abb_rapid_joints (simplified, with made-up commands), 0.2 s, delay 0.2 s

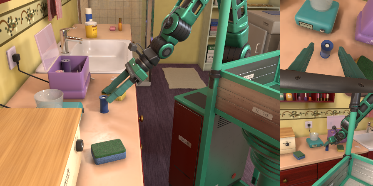R joints -105 19 -16 133 13 -16 -159, 345 543 72, 27 70 -67, 93 -36 0, 66. Camera -490 962 530, 75 -50 -43, -55 -83 2
MoveAbsJ [-104.8,19.1,-15.8,132.8,12.9,-16.3,-159.0], v10, fine, tool0;
g_MoveTo 66.3;

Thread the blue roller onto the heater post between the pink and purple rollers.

MoveAbsJ [-103.1,23.7,-15.7,130.5,11.3,-18.7,-159.0], v100, fine, tool0;
